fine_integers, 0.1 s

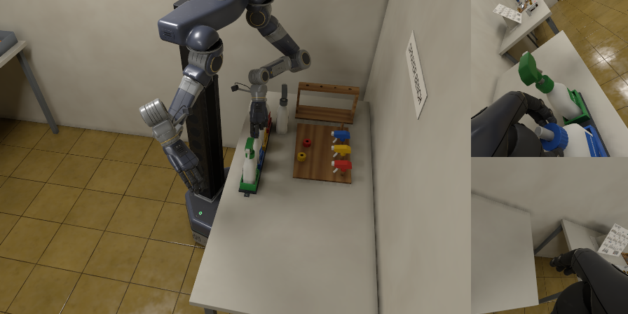R 262 -602 412, 0 0 -100, 97 -25 0, 96, tips 15 -12 123, 21 106 124, 4 106 125, -13 107 122, -28 104 102. L 229 -102 203, 0 0 -100, -47 89 0, 32, tips 15 -24 124, 24 -71 125, 6 -71 125, -10 -43 56, -22 -41 51. Base. Camera 821 -1241 1331, -37 60 -71, 87 50 -3
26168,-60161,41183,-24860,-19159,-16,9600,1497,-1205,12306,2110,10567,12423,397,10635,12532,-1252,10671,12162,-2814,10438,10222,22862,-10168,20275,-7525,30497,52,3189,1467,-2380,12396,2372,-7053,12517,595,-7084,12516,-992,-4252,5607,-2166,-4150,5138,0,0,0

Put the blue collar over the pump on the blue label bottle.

26198,-60172,41173,-24856,-19155,-13,9600,1492,-1200,12307,2112,10562,12425,393,10631,12533,-1256,10666,12164,-2816,10434,10224,22843,-10097,20137,-3480,31222,68,1689,1555,-3676,12093,2346,-6506,12434,595,-6496,12317,-995,-4333,5521,-2098,-4064,5208,-4,0,2
